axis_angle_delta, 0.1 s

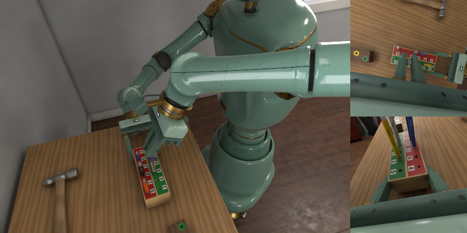R 534 202 33, -4 92 -39, 100 4 1, 70. L 523 319 195, 49 1 -87, 4 -100 1, 10. Camera 540 654 620, -17 -69 -70, -96 28 -4

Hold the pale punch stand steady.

right position: 0.0 0.0 0.0; rotation: -0.18 -0.86 0.48 0.1; gripper: 6.0
left position: 0.8 -1.4 3.7; rotation: 0.93 -0.37 -0.01 0.1; gripper: 0.0
